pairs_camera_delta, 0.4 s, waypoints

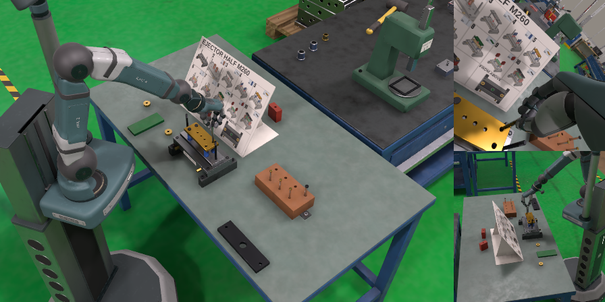R -51 -92 1738, 2 68 73, 86 -39 34, 5, tips 16 37 125, 24 56 126, 6 57 126. Base. Camera 1411, -1 -69 -72

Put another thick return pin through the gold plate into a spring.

position x=+0 y=+24 z=+23 rotation rx=+0.9 ry=+0.7 rz=+0.6 grip=-5 thumb thumb_x=+0 thumb_y=+5 thumb_z=-1 index index_x=+0 index_y=-1 index_z=-1 middle middle_x=+0 middle_y=-3 middle_z=-1 | base forward=+0 left=+0 turn_left=+0.0
